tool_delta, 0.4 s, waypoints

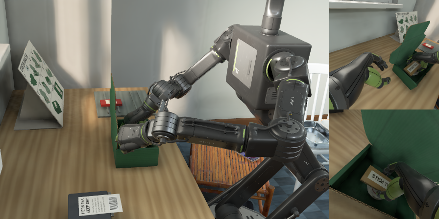R -67 693 1186, 1 100 0, -98 1 -22, 51, tips 16 13 124, 24 80 126, 7 79 126, -10 43 56, -22 42 51. L -50 565 957, 9 77 63, 99 0 -14, 28, tips 15 -25 125, 24 -68 125, 6 -69 126, -10 -40 66, -21 -39 60. Base. Camera 739, 3 42 91, 100 -7 0

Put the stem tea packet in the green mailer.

R500500513500500500485t503535491i499484498m499481495r500500500l500500500 L500500500500500500501t500500500i500499501m500500500r500500499l500500500 B500500500
